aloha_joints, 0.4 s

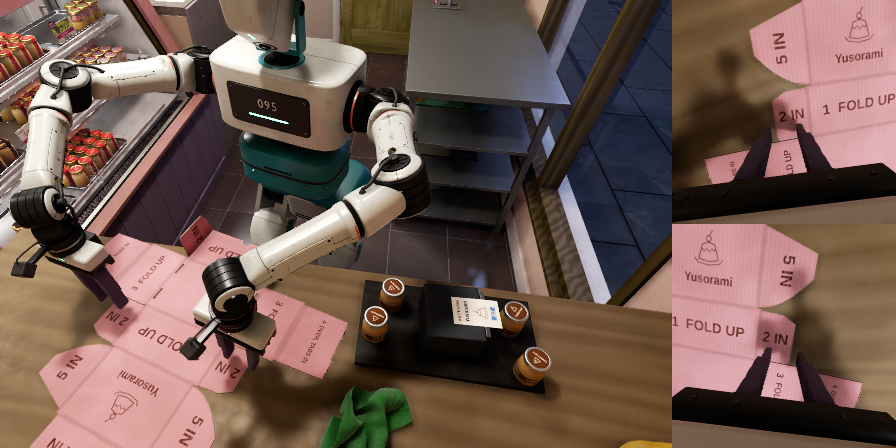R joints 105 26 -117 70 -65 73 36, 571 -167 33, 0 11 -99, 1 -99 -11, 44. L joints 104 25 -114 70 -67 74 39, 570 156 33, 0 -11 -99, 1 -99 11, 44. Torso joints 286. Base. Camera 811 452 767, -63 -27 -73, -40 91 1
[1.807, 0.441, -1.996, 1.219, -1.167, 1.284, 0.683, 0.34, 1.828, 0.455, -2.037, 1.218, -1.137, 1.270, 0.634, 0.35, 0.286, 0.000, 0.000, 0.000]

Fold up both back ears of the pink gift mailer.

[1.774, 0.431, -2.003, 1.213, -1.183, 1.252, 0.689, 0.34, 1.792, 0.433, -2.041, 1.202, -1.150, 1.239, 0.640, 0.35, 0.286, 0.000, 0.000, 0.000]
